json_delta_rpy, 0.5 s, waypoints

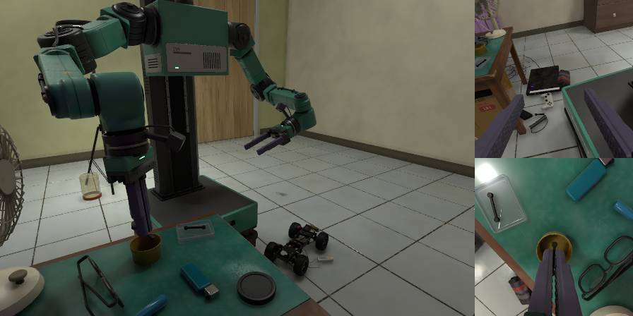R 504 -355 65, 5 4 -100, 64 -77 0, 3. L 294 95 87, -20 -91 -37, -97 23 -5, 80. Camera 932 -483 318, -75 59 -29, 62 78 -1

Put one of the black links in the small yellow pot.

{"right": {"position": {"x": 4.1, "y": 1.9, "z": -22.0}, "rotation": {"roll": 0.1, "pitch": 0.0, "yaw": 0.0}, "grip": 0.00}, "left": {"position": {"x": -0.1, "y": 0.0, "z": 0.5}}}
